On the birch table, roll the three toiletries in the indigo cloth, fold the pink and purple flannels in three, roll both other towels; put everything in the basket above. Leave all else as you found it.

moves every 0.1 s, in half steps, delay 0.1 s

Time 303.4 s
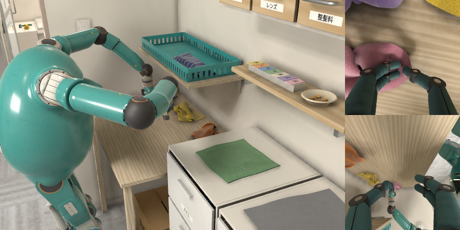C526 R482664591476577559407500462051t500466646i512534647m488534647e475612485 L469713711507600507545503411006t500510640i512487643m488487643e407608709

Lt500514504i500490503m500489503
Lt500510503m500490503
Lt500507502m500492502
Lt500506501i500498500
Lt500502501i500501500m500498501
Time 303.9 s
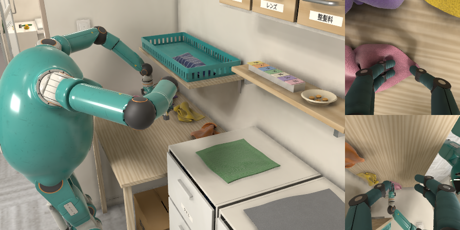C526 R481664591476577559407500462051t500466646i512534647m488534647e475612485 L469713711507600507545503411031t500524645i512476647m488476647e407607709

Lt500496499i500505499m500504499
Lt500490498i500509498m500508498
L499504501t500485495i500512496m500512496
Lt500484494i500512496m500513496
Lt500486495i500511497m500512497
Li500509498m500509498
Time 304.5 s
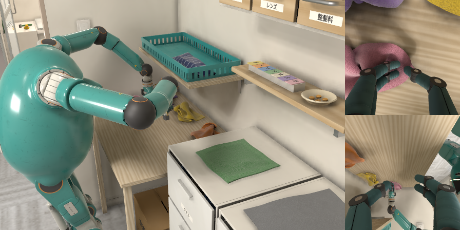C526 R482664591476577559407500462051t500466646i512534647m488534647e476612485 L468713712506600507545503411000t500507640i512490643m488489643e407608709

L501500501t500496500i500505500
L500500503t500500502m500503501
Lt500501502i500500501m500501501
Lt500503503i500499502m500499502
hold
Li500499501
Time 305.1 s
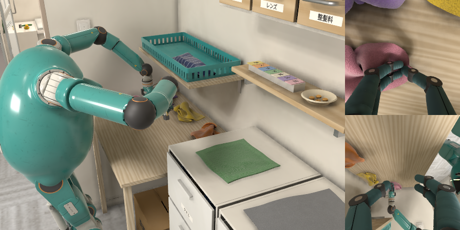C526 R482664591476577559407500462051t500466646i512534647m488534647e475612485 L469713712507600507545503411000t500507642i512493645m488493644e406608709

L499502501499500499500t500500501i500501500m500501500
Lt500494498i500505498m500505499
Lt500491496i500507497m500507498
Lt500489495i500509497m500508497
Lt500484491i500513494m500513494
Lt500485491i500514494m500513494
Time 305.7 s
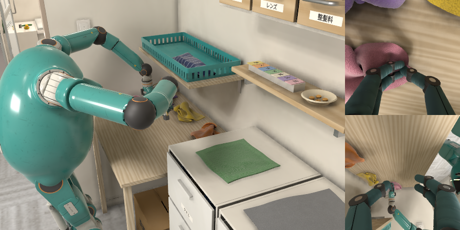C526 R482664591476577559407500462051t500466646i512534647m488534647e475612485 L468713712507600506545502411000t500502641i512496644m488497643e406608709

Lt500485491i500514493
L500500500m500512494
Li500513493
hold
Lm500511495
L499494501t500492495i500508496m500506497
L500488503t500504502i500498501m500496502
L500486503t500513505i500490503m500488504
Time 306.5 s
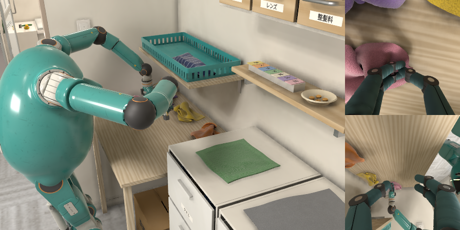C526 R482664591476577559407500462051t500466646i512534647m488534647e475612485 L468712712507600506545502411000t500500640i512498644m488499643e405607710

L500486503497500500500t500513505i500490503e497486500
L500488503t500514504i500489502m500487502e499488499
L500492503t500506502i500494501m500494501e499494501
L499496501t500507500i500493500m500493500e497500503
L499498501t500504500i500496500m500496500
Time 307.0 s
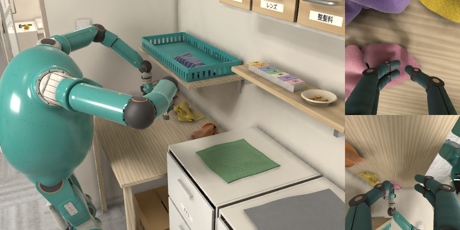C526 R482664591476577559407500462051t500466646i512534647m488534647e476613485 L468709713507600505545501411012t500515646i512486647m488486646e405605710

L498494504t500507500i500493500m500493500
L497498503t500503500i500497500m500496500
L497498503t500507500i500493500m500493500
L498498504499500501500t500504500i500496500m500497500
L498498504t500507500i500493500m500493500
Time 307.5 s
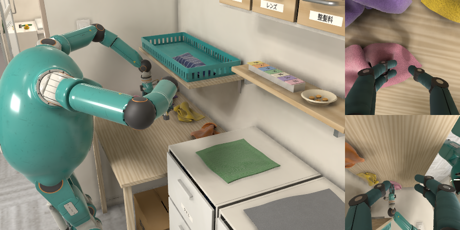C526 R482664591476577559407500462051t500466646i512534647m488534647e475612485 L467708714507600505545501411027t500523646i512479647m488478646e404605710

L498498504t500503500i500496500m500497500
Lt500507500i500493500m500493500
L499498501t500503500i500497500m500496500
L499498501t500507500i500493500m500493500
Lt500503500i500497500m500496500
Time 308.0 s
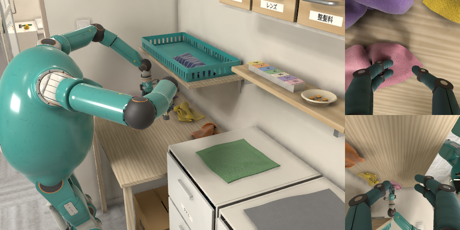C526 R482664591476577559407500462051t500466646i512534647m488534647e475612485 L467708715507600504545501411041t500530646i512471647m488471647e403604711

L500500503499500501500t500507500i500493500m500493500
hold
hold
hold
hold
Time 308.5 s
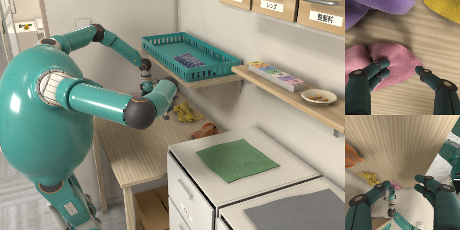C526 R482664591476577559407500462051t500466646i512534647m488534647e475612485 L467708715506600504545501411056t500537646i512464647m488464647e403605711

hold
L502506496499500501500
L502512493
L503518495497502503500
L503518497
L502516496500500503500
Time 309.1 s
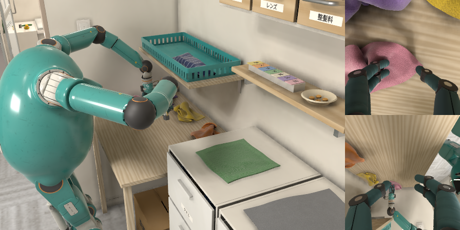C526 R482664591476577559407500462051t500466646i512534647m488534647e475612485 L467711714505600502544500410056t500537646i512464647m488464647e405608710

L501514499
L499510501500500500500
L499508501
hold
hold
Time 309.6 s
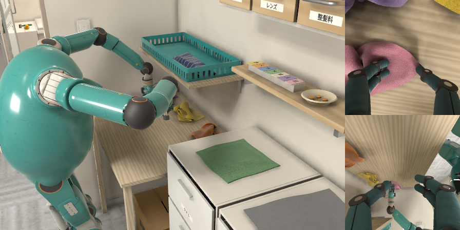C526 R481664591476577559407500462051t500466646i512534647m488534647e475612485 L468713714504600502544500410056t500537646i512464647m488465646e406609709

hold
Lt500493499i500505500m500505500
Lt500487498i500510499m500509499
Lt500482496i500514498m500513498
Lt500484496i500514497m500514498
L500504497t500490498i500511498m500511499
Lt500496500i500506500
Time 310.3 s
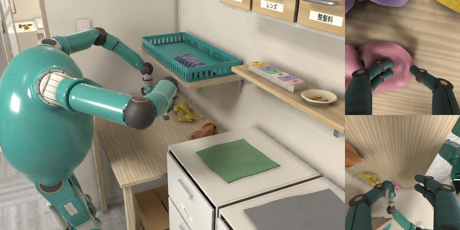C526 R481664591476577559407500462051t500466646i512534647m488534647e475612485 L467713714504600503544501410030t500522642i512475645m488474645e406609709

Lt500502502i500501501m500501501
Lt500508503i500495502m500496502
Lt500511503i500492502m500493502
Lt500511502i500491502m500492502
Lt500509502i500492502m500492502
